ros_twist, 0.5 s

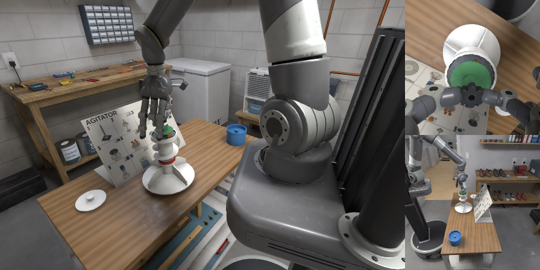R 485 -164 278, 0 0 -100, -13 99 0, 23, tips 0 -25 157, 30 95 176, 0 21 160, -30 95 176. Base. Camera 104 422 605, 31 -81 -49, -94 -35 -1

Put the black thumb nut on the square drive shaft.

twist: {linear: {x: 0.000, y: -0.003, z: -0.014}, angular: {x: 0.02, y: 0.01, z: 0.01}}
gripper: {position: 0.008}
thumb: {thumb_x: 0.000, thumb_y: 0.000, thumb_z: 0.000}
index: {index_x: 0.000, index_y: 0.000, index_z: 0.000}
middle: {middle_x: 0.000, middle_y: 0.000, middle_z: 0.000}
ring: {ring_x: 0.000, ring_y: 0.000, ring_z: 0.000}
cmd_vel: {linear: {x: 0.000, y: 0.000}, angular: {z: 0.000}}
